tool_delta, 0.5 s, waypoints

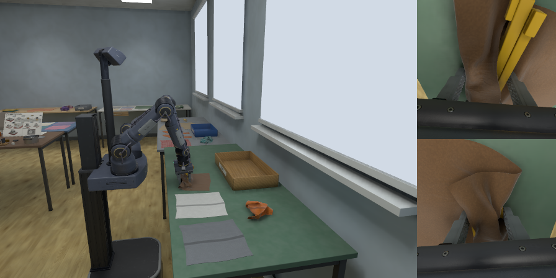R -153 668 1501, 2 99 16, -98 5 -18, 51. L -169 672 1583, 10 95 -29, 98 -5 18, 64. Base. Camera 688, 0 25 97, 100 0 0

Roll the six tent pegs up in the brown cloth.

R500500500500500500496 L496502477501501500500 B500500500
